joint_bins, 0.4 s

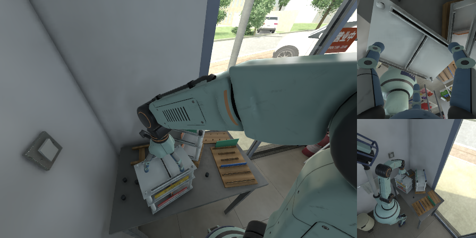R joints -27 -2 118 -7 57 110, 323 152 296, 1 -4 -100, 19 -98 4, 142, tips 0 -80 147, 69 39 147, -69 40 147. Torso joints 286. Base. Camera 52 183 747, 72 -24 -65, -31 -95 0

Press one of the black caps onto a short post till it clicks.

108 155 91 127 138 152 194 128 133 128 121 123 129 137 123 128 128 128 128 128
